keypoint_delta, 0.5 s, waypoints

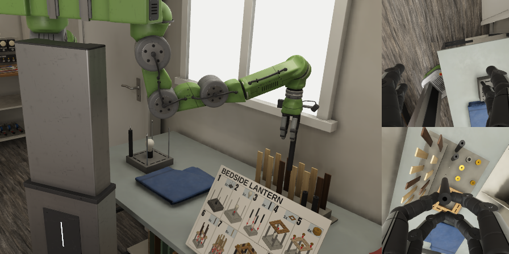R 379 489 1286, 1 100 0, -41 0 -91, 12, tips 19 -14 145, 18 14 145, -18 4 146, -18 -6 146. L -570 486 1775, 0 100 0, 87 0 49, 126, tips 18 74 147, 18 -74 147, -18 -74 147, -18 74 147. Base. Camera 826, 1 34 94, 100 -4 0

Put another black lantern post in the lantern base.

R375493666486500492508500511t500522489i500468481m500465475r500535476 L498501501501500500501500500 B500500500
